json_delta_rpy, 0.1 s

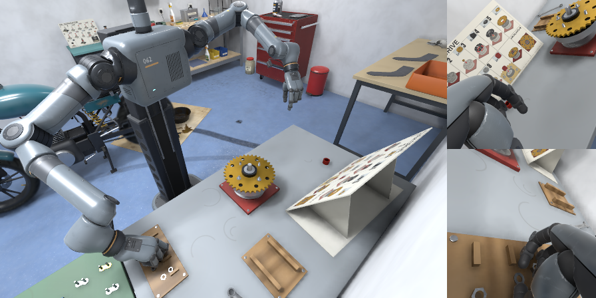R 481 -445 5, 1 0 -100, 75 66 1, 10, tips 17 28 107, 26 65 109, 6 44 75, -13 40 66. L 517 347 184, 0 0 -100, -76 65 0, 36, tips 17 -10 124, 27 -82 125, 6 -44 75, -13 -40 67. Base. Camera 851 -485 668, -51 56 -66, 77 63 -6

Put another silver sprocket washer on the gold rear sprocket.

{"right": {"grip": 0.06, "thumb": {"thumb_x": 0.2, "thumb_y": 5.6, "thumb_z": 0.2}, "index": {"index_x": 0.2, "index_y": -5.3, "index_z": -0.1}}}
